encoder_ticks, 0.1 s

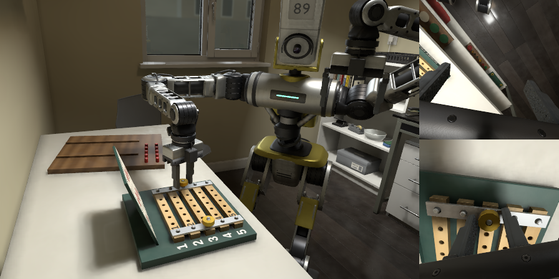R joints 90 48 -92 104 -91 87 166, 441 -204 58, 0 0 -100, -94 34 0, 37. L joints 148 48 -109 111 -46 101 -119, 317 191 321, 0 0 -100, 0 100 0, 110. Torso joints 287. Base. Camera 1116 202 486, -84 -41 -35, -45 89 4
3069,2598,997,3234,1015,3043,3937,37,3737,2589,807,3307,1530,3198,693,110,287,0,0,2048

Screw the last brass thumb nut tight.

3070,2598,997,3234,1015,3044,3926,44,3737,2589,807,3307,1530,3198,693,110,287,0,0,2048
